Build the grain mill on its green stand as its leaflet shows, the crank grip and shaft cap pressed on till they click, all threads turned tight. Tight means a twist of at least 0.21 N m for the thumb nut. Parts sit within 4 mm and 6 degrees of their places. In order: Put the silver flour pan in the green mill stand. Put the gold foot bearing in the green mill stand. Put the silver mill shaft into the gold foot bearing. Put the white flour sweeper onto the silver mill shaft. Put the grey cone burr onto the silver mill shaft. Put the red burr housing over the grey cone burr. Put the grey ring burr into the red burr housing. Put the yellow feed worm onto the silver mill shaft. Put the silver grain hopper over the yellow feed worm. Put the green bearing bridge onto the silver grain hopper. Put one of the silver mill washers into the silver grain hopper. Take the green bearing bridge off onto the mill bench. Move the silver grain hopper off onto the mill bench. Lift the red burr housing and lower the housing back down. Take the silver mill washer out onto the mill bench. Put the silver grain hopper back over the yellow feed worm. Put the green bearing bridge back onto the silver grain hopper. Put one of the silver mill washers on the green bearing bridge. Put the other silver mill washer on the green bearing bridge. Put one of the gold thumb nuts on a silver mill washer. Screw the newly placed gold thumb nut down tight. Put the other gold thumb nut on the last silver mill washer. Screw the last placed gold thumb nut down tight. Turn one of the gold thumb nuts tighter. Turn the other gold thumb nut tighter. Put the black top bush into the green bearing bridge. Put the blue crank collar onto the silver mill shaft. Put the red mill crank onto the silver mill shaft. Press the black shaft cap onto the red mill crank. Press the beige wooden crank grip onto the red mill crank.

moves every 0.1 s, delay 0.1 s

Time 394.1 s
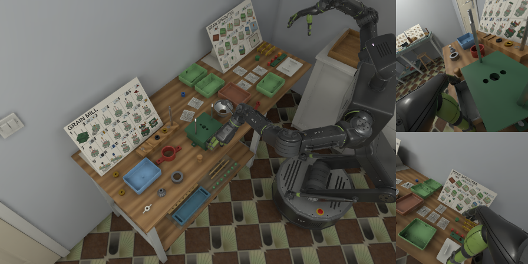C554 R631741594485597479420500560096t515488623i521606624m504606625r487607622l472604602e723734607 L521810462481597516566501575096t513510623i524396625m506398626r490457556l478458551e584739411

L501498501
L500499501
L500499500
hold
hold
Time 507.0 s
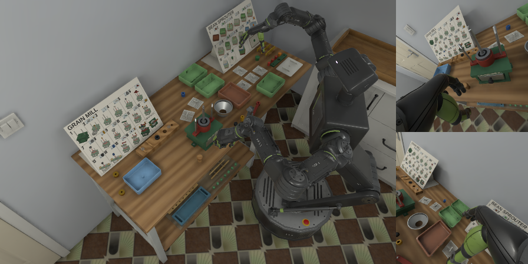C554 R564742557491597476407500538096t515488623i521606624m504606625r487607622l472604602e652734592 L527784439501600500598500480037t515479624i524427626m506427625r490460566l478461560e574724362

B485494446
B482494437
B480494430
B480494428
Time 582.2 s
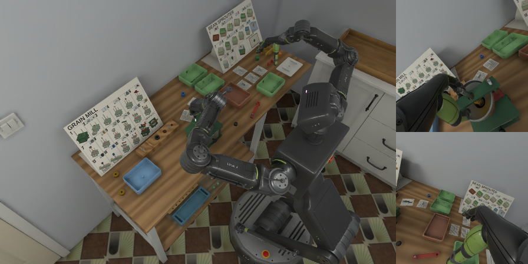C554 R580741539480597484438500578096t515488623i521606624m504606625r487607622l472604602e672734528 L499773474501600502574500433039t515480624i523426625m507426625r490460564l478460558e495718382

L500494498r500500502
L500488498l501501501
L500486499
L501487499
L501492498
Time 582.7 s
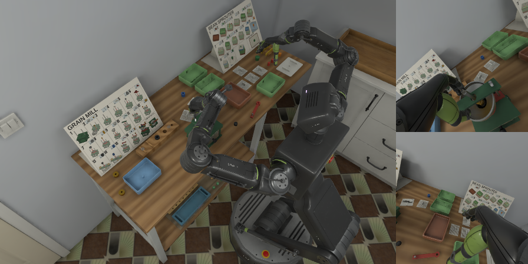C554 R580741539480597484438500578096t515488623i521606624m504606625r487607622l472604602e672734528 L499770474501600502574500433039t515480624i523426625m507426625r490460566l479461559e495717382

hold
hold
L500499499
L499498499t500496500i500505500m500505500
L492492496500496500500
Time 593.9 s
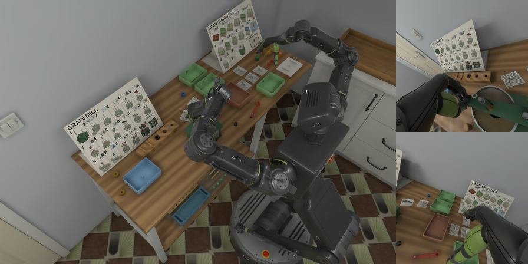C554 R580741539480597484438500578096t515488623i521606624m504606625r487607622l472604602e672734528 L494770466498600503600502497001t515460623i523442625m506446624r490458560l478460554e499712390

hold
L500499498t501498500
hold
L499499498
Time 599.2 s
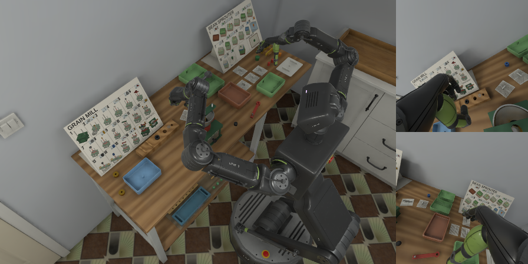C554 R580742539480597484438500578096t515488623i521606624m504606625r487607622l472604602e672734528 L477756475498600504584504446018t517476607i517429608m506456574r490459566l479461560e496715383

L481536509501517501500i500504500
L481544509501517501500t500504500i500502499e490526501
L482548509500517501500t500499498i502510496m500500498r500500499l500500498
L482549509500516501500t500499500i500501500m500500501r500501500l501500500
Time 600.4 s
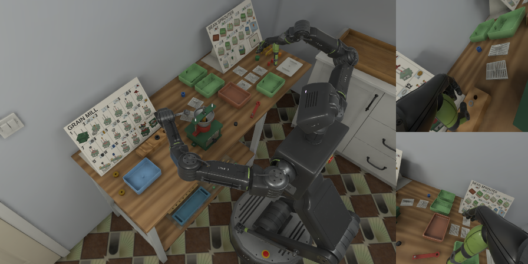C554 R580741539480597484438500578096t515488623i521606624m504606625r487607622l472604602e672734528 L455806487498600506532506405008t518469606i518437608m506457574r491460566l479461560e489749391

L501499498500500500500
hold
hold
hold
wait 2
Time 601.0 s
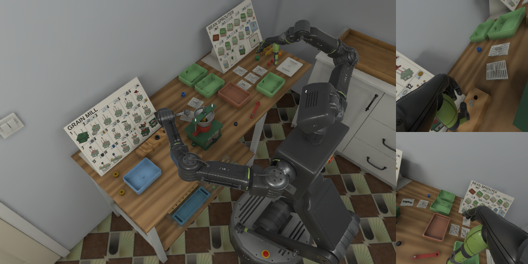C554 R580741539480597484438500578096t515488623i521606624m504606625r487607622l472604602e672734528 L456806487498600506532506405008t518469606i518437608m506457574r491460566l479461560e489749390

L501499499
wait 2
L504488502499500500500
L507477505
L510467508498499499500
L512462508e504479511
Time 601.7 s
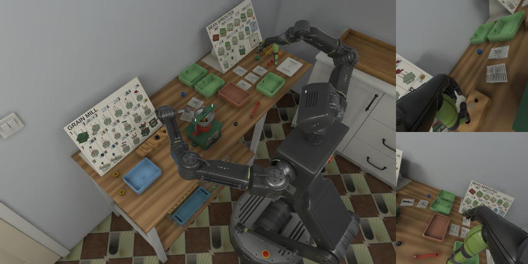C554 R580741539480597484438500578096t515488623i521606624m504606625r487607622l472604602e672734528 L457801489498600505532505405008t518469606i518437608m506457574r491460566l479461560e489747391

L513459510498499499500e506475514
L512461509497498499500
L510466507
L508474505499499500500
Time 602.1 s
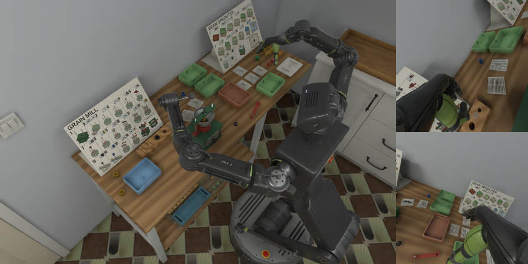C554 R580741539480597484438500578096t515488623i521606624m504606625r487607622l472604602e672734528 L462785493500600501534501406008t518469606i518437608m506457574r491460566l479461560e492737397

L504485502
hold
hold
hold
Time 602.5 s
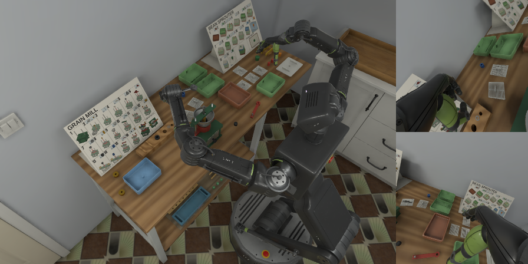C554 R580741539480597484438500578096t515488623i521606624m504606625r487607622l472604602e672734528 L464778495500600500535500406008t518469606i518437608m506457574r491460566l479461560e493734399

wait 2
Lt500503504i499496506m500500504
Lt500514514i499484515m499496521
Lt501529517i501470516m498475542
Lt500536511i504466508m499451544
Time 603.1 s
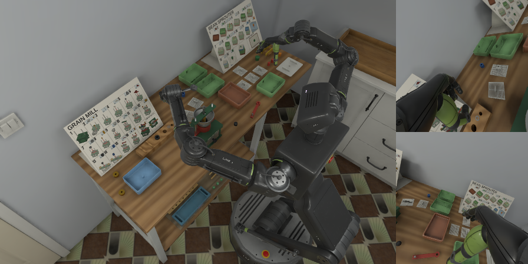C554 R580741539480597484438500578096t515488623i521606624m504606625r487607622l472604602e672734528 L464778495500600500535500406023t518479617i517425620m506455590r491460566l479461560e493734399

Lt499528503i506476501m501444526
Lt497514499i505489499m502466507
Lm501483500
hold
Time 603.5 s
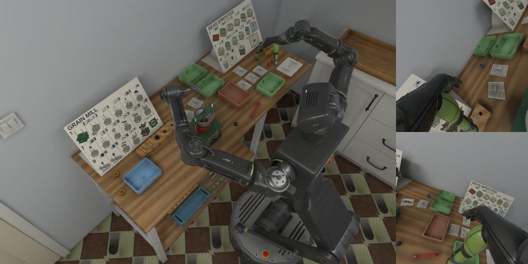C554 R580741539480597484438500578096t515488623i521606624m504606625r487607622l472604602e672734528 L464778495500600500535500406096t516512623i523394624m506399626r491460566l479461560e493734399

Lt499501500m500496500 B500501500
B499507496
B498519488
B496532479
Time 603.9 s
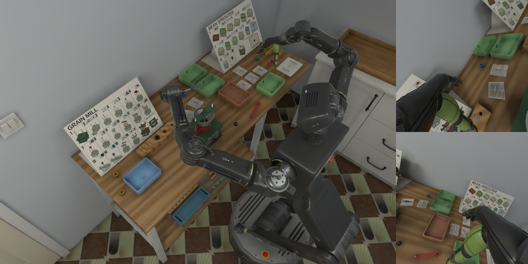C554 R581742539480597484438500578096t515488623i521606624m504606625r487607622l472604602e672734527 L464778495500600500534500406096t515513623i523394624m506394626r491460566l479461560e492734398

B495544472
L498499495500500499500 B494552468
B494559463
L501499500 B494561461
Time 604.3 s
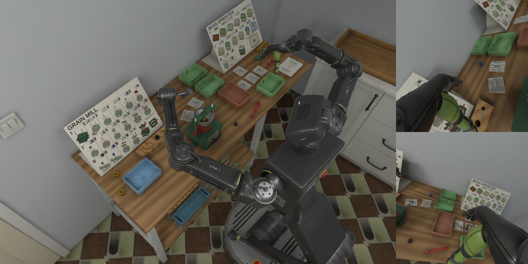C554 R580741523479597486445500584096t515488623i521606624m504606625r487607622l472604602e670734507 L460778490501600500526500403096t515513623i523394624m506394626r491460566l479461560e481734393

B494561461
B494557464
B494551468
B495541474
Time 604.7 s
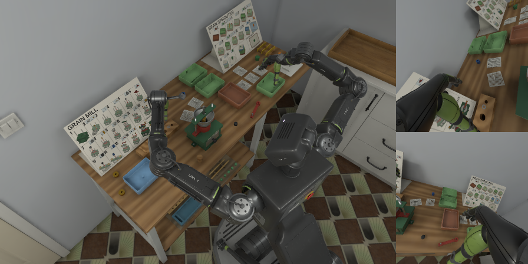C554 R578741507477597488454500589096t515488623i521606624m504606625r487607622l472604602e665734478 L455778487501600500515499401096t515513623i523394624m506394626r491460566l479461560e465734388

B497529481
B498517489
hold
hold
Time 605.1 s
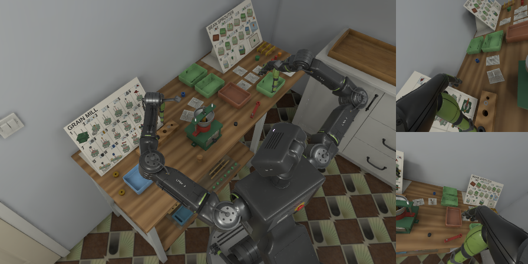C554 R575741498477597490460500592096t515488623i521606624m504606625r487607622l472604602e661734464 L452778485501600500509500400096t515513623i523394624m506394626r491460566l479461560e456734386

hold
hold
hold
hold
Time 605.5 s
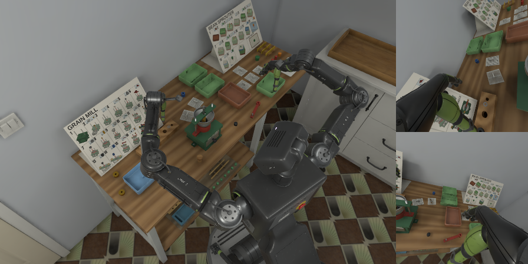C554 R576742499476597489460500592096t515488623i521606624m504606625r487607622l472604602e662734464 L453778485500600499509499400096t515513623i523394624m506394626r491460566l479461560e456734385

hold
hold
L509490498500496500500t500494502i500504501m500505500
L518480496500492500500t500486502i500512501m500512500
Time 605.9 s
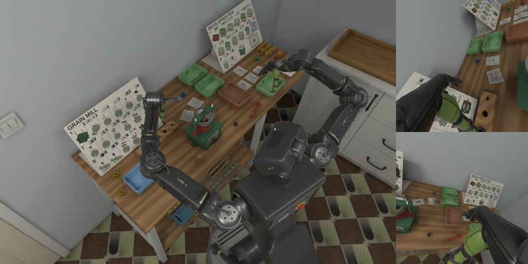C554 R576741498477597489460500592096t515488623i521606624m504606625r487607622l472604602e661734464 L453777485500600499510499401096t515512623i523395624m506394626r491460566l479461560e456734385

L527471494500489500500t500487501i500512500
L532466493500487500500t500490500i501508499m500511500
L534463493500486500500t500492499i501509499m500511499
L535464494500485500500t500490500i500512500m500512500e518469504
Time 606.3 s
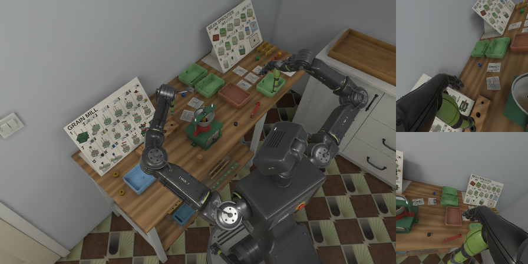C554 R576741498477597489460500592096t515488623i521606624m504606625r487607622l472604602e661734464 L463766483500600500525500403075t515498625i523408625m506407626r491460566l479461560e458725384

L536470494500484500500t500488500i500512500m500512500e521470506
L537477494500484500500t500495500i500502500m500502500e522475508
L538488493500484500500t501482497i499507499m500508498r499500498l500500498e522480510
L539496493500484500500t500498500i500502500m500503500r499500500l501500500e523483512
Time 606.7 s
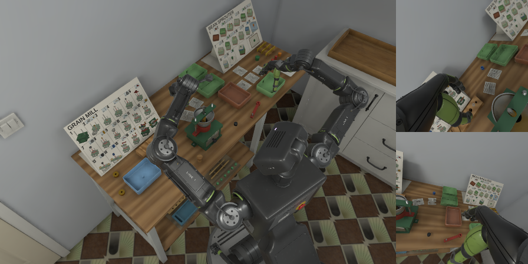C554 R576741498477597489460500592096t515488623i521606624m504606625r487607622l472604602e661734464 L479753481500600500547500412051t515486625i524420625m506420625r491460566l479461560e466712386

L539501493500483500500t500490499i500508500m500508499r500500499l500500499e526486514
L537503493500483500500t499506501i501499501m500499501r500500501l500500501e527488515
L532503494500486500500
R499498498 L525501495500490500500i500497500
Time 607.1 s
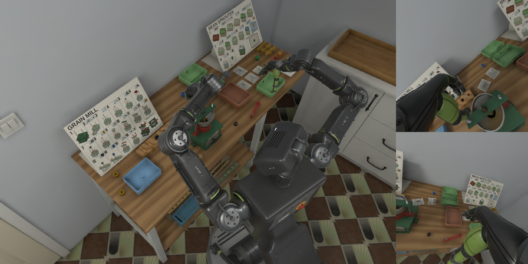C554 R576741498477597489460500592096t515488623i521606624m504606625r487607622l472604602e661734464 L498754479500600500569500428040t515480624i524425626m506425625r490460565l478461559e477706391

L513501497500494500500
L504500498
hold
hold
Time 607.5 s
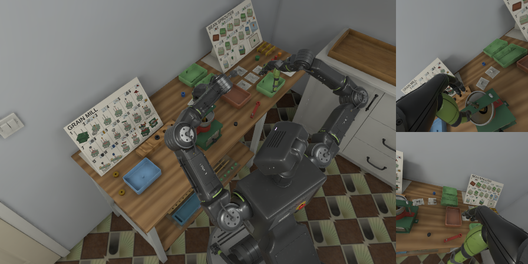C554 R576741498477597489460500592096t515488623i521606624m504606625r487607622l472604602e661734464 L503754478500600501575501433046t514484624i524423625m506423625r490460566l478461559e482704394

L500506498
L500514499
L499521499499500499500
L499524498
